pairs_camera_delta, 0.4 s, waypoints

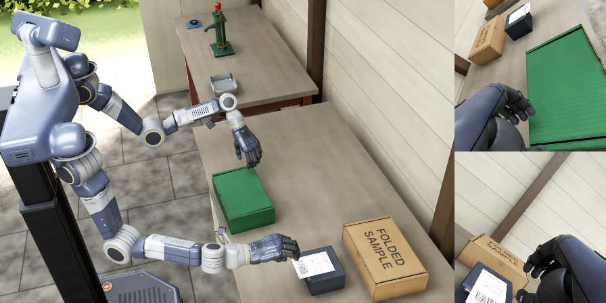R 180 302 1433, 71 45 55, 67 -67 -31, 24, tips 15 27 124, 21 67 125, 4 66 125, -13 67 122, -27 69 109. L 66 37 1850, 4 74 67, -59 -53 62, 45, tips 15 -17 124, 21 -77 126, 4 -77 126, -12 -77 122, -27 -80 109. Base. Camera 1314, -8 -78 -62

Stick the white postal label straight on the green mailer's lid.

R: position x=-5 y=+47 z=+49 rotation rx=+3.0 ry=+7.9 rz=-10.8 grip=-1 thumb thumb_x=+0 thumb_y=+0 thumb_z=+0 middle middle_x=+0 middle_y=+0 middle_z=+0 ring ring_x=+0 ring_y=+0 ring_z=+0 little little_x=+0 little_y=+0 little_z=+0 | L: position x=+1 y=+0 z=+0 rotation rx=+0.0 ry=-0.1 rz=+0.0 grip=+1 thumb thumb_x=+0 thumb_y=+0 thumb_z=+0 index index_x=+0 index_y=+0 index_z=+0 middle middle_x=+0 middle_y=+0 middle_z=+0 ring ring_x=+0 ring_y=+0 ring_z=+0 little little_x=+0 little_y=+0 little_z=+0 | base forward=+0 left=+0 turn_left=+0.0
